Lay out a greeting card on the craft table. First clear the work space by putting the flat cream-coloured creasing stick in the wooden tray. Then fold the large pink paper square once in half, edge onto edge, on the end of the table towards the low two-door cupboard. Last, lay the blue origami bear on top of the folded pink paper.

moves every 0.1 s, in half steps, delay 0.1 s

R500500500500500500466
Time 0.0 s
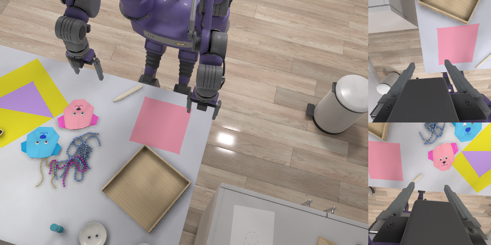C566 R421758409500600500404500527080e447672507 L521764375500600500404500527080e532674474

R505506503498504500500
R514518507495510503500
R526532512493516506500
R535544516490522509500
R540554519486528510500
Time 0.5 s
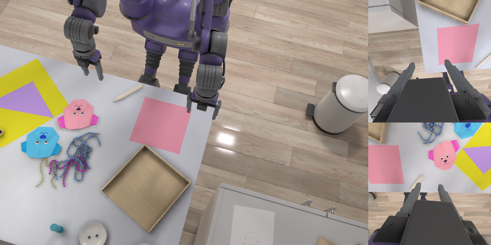C566 R424764411497600496407498536046e448671510 L521764375500600500404500527080e532674474

R544558522486530510500
R547560524486530510500
R547560524486532510500
R546560522486532510500
R544560522486532510500
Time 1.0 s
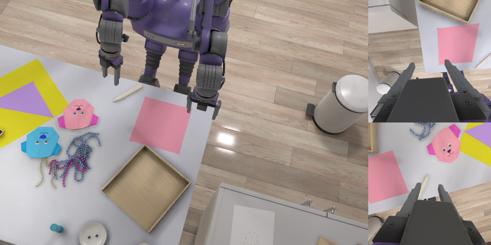C566 R437780417484598485422497562046e449670516 L521764375500600500404500527080e532674474

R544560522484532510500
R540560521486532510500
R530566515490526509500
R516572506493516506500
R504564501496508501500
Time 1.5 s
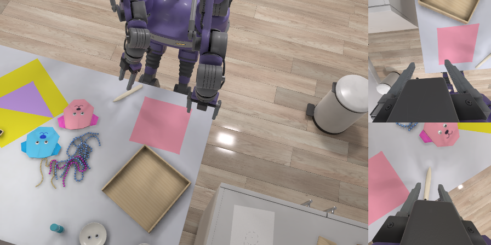C566 R447798422470593479441499581046e449672507 L521764375500600500404500527080e532674474

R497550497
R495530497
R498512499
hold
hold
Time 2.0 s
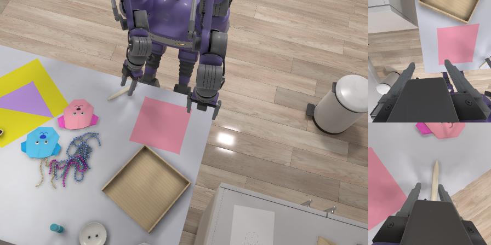C566 R447807422469593478443500582046e451675494 L521764375500600500404500527080e532674474

R497498503
R484498512500498500500
R470498522500494500500
R463510525500494500500
R467522525500494500500
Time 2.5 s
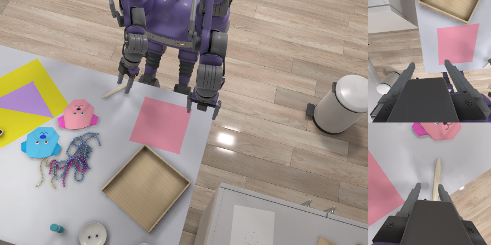C566 R442807425470593478441500580046e450674497 L521764375500600500404500527080e532674474

R481526513
R493524504
R498520500
R500516500
R500510500
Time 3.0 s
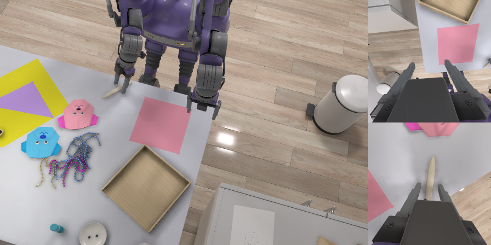C566 R438813427471593477439500579046e450676491 L521764375500600500404500527080e532674474

hold
hold
R500502500
R500500500500500500494
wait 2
R500500500500500500494
hold
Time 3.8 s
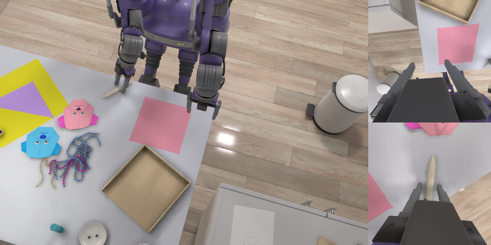C566 R438814428470593477439500579040e450677490 L521764375500600500404500527080e532674474

R500500500500500500494
hold
R500500500500500500494
hold
R500500500500500500494
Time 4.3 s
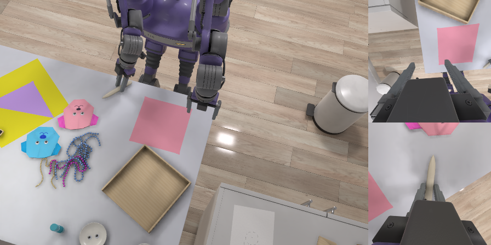C566 R438814428470593477439500579022e450677490 L521764375500600500404500527080e532674474

hold
R500500500500500500494
R500498500
R500486500
R500474500
R500464500
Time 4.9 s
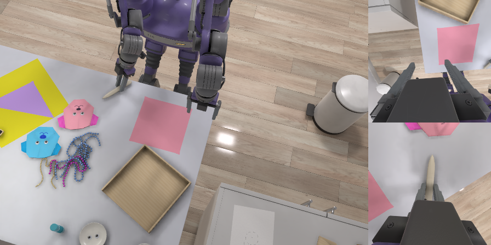C566 R438812427470593477439500579020e450676492 L521764375500600500404500527080e532674474

R500460500
R500464500
R500472500
R500484500
hold
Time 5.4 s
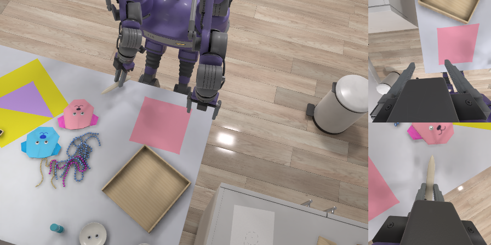C566 R438803428470593477439500579020e449672504 L521764375500600500404500527080e532674474

hold
hold
R505498480500498500490 L504506499499506502500
R510496458 L507512496498512507500
R517492434500498500500 L511518495494518510500
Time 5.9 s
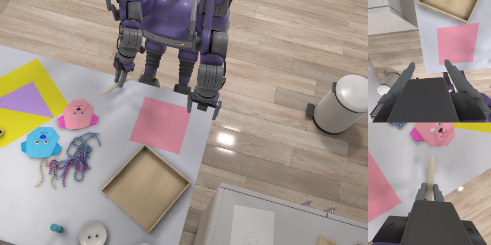C566 R439802425471593477438500579019e449672504 L522765375498600499405499530080e532674474

R522490414500496500500 L515524494493524512500
R526490403500496500500 L517528494491528514500
R526490397498496500500 L518528491492530516500
R528492394498496500500 L517528492492532516500
R528494394500496500500 L517530494491532514500
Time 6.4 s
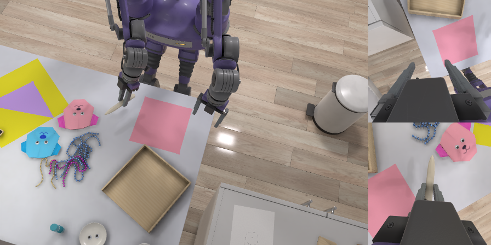C566 R446800400471593476436500577019e451677491 L526772373484599494416490553080e533674474

R528498394500496500500 L517530494491530514500
R528500394498494499500 L519530493492530516500
R528502394 L519528495492532516500
R526504397500496500500 L517528496491532514500
R526504397500496500500 L517528496491530514500
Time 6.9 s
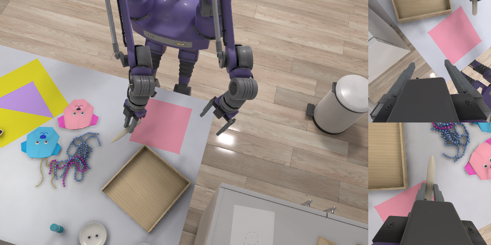C566 R454799371472593475433500574019e455687473 L531780371468594493438484577080e536676468

R528504394498496500500 L517530496492530516500
R528504394498496500500 L519528495492532516500
R528504396498496500500 L519528495492532516500
R527506399498496500500 L517528496491530514500
R524510406498496500500 L517528496491530514500
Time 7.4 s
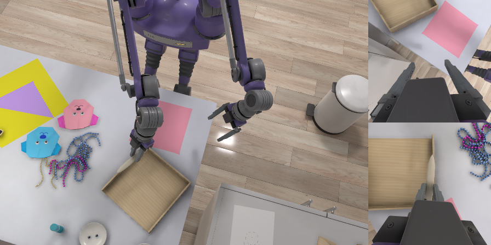C566 R461801342473593475431499572019e460705455 L536788370452588497465484592080e541681458

R519520425 L517528496492530516500
R513534445498498499500 L520528497492532516500
R508540465 L520528497491532514500
R505540478 L520528497493530514500
R502532489 L520528497494530516500
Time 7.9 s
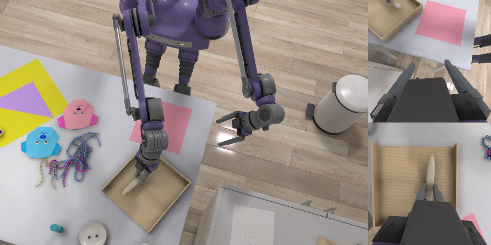C566 R466808326474593473429500571019e464727444 L541796369440580506496490599080e548690446

R501522496500500500519 L520528497492530516500
R500512500 L518526498491528514500
L516522500493526512500
L512516499494520510500
L508512498498514507500
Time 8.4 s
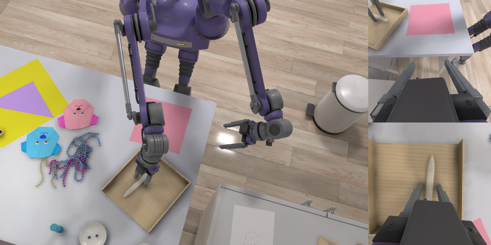C566 R466813325474593473429500571038e464732442 L546802369433572517523498597080e555701436

L504506499
L502502500
hold
L500500502498500500500
hold
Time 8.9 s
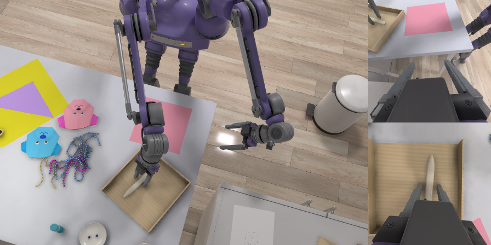C566 R466813325474593473429500571038e464732442 L547803368432571520527500596080e556704434

L500500500500500500500
R500496500
R502480501
R503462505500498500500
R502452516498492500500
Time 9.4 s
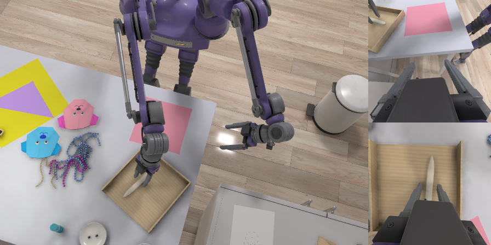C566 R466810326474593473429500571038e464731442 L547804368432571519527500596080e556704434

R500452525498486499500
R499464531496476499500
R498480533493468498540
R496488536491464498540
R495492538491464498537
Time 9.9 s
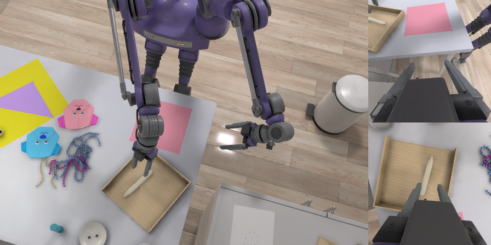C566 R466800333481592464416504554050e461711451 L547804369432571519527500596080e556704434

R497492540491464498500
R498492542493464498500
R496492542493464498500
R495494540493462498500
R495496540491462498500
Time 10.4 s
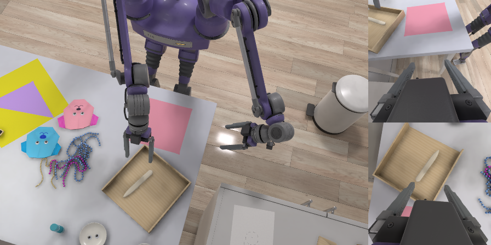C566 R465798344498588453403509521079e455696462 L547803369432571519527500596080e556704434

R498496542491464498500
R498496544493464498500
R498498544493464498500
R496502542491464498500
R496504542491462498500
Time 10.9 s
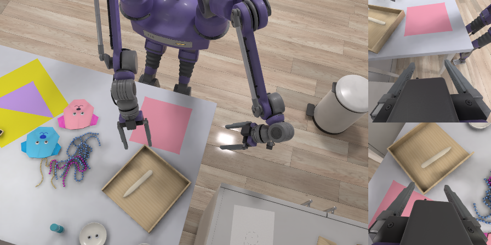C566 R464797356517584449402511486079e450688471 L547803369432571519527500596080e556704434

R498504542493462498500
R500506541493464498500
R500508541491464498500
R497508540491462498500
R497508538493462498500
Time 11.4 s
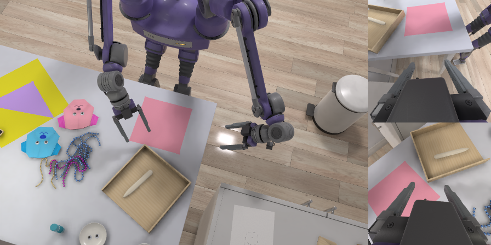C566 R463799368536579451413511453079e446686475 L547803369432571519527500596080e556704434

R499510537493464498500
R499512539491464498500
R499512539491462498500
R497514540493462498500
R497516540493464498500
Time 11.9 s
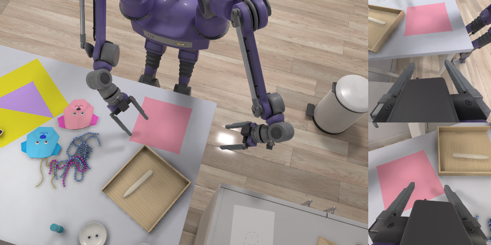C566 R463802378554575461435507424079e442687474 L547803369432571519527500596080e556704434

R497516540491464498500
R497516540492464500500
R499516537494466499500
R498516535493468498500
R496512528495476497500
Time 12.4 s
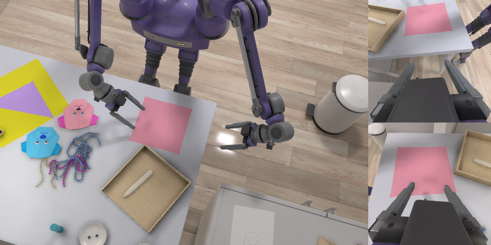C566 R462806389565572475463502407079e438690470 L547803369432571519527500596080e556704434

R498508519498484499500
R500504508498490500500
hold
R500500500
hold
R500502500 L498504500
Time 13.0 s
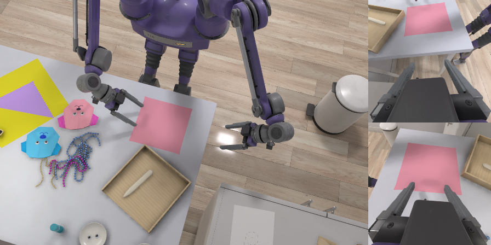C566 R462808392568570481474500403079e437692468 L547803369432571519527500596080e556704434

R500512500 L496520501
R502520500 L494538501
R504522499 L490552502
R504518501 L485560506
R502514501 L475554508
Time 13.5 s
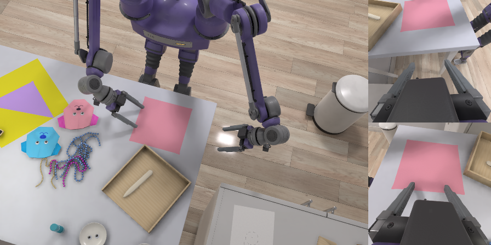C566 R462812392568570481474500403079e436694466 L545813369432570519527500596080e556708431

R502510500 L467544510
R515506494 L465532510
R533504490 L471524509
R550504486 L484514504
R562504483
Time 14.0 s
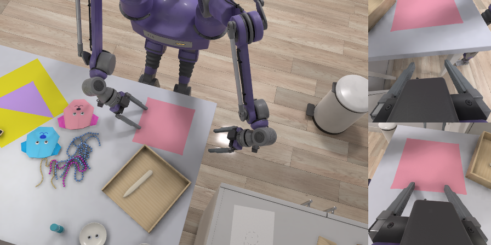C566 R467813391569570481474500404079e437696464 L537823372432571519528500596080e554712428

R565504480500502502500 L500500500
R565504480 L500500500
R565504480
R564504482
R554504485
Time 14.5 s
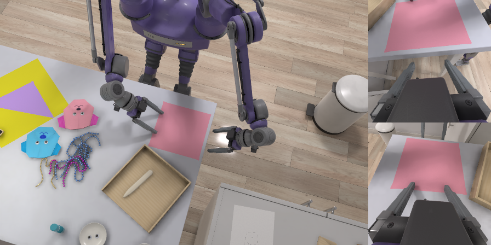C566 R484813387568571481473500404079e444696463 L537823372432571519527500596080e554712427

R540504488
R523504492
hold
hold
hold
L498482500
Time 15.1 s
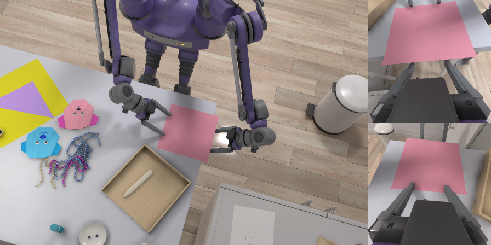C566 R491813385568571481473500404079e448697462 L537823372432571519527500596080e554712427

L496462501
R502504500 L490450502
L484442504
R502504500500500500500 L481440505
L479440505
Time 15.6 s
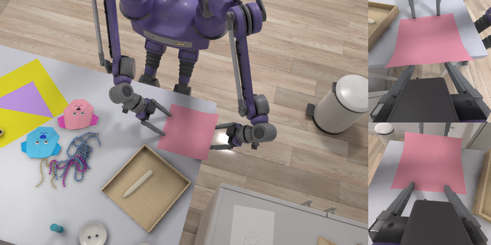C566 R491813385568571481473500404079e448697462 L535812372432571519528500596080e552705432

L475444508
L469446510
L461452509
L455458511
L450464514
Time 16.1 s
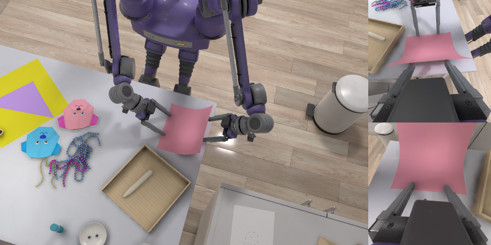C566 R491813385568570480473500404079e448697461 L527797375432571519528500596080e546694440

L447472517
L442484516
L440496517
L444512516
L450524514
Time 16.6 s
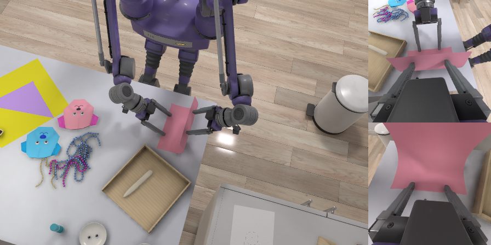C566 R491813385568570481473500404079e448697461 L512791379432571519528500596080e540688447

L463536509
L477544506
L488544503
L496538501
L500522500
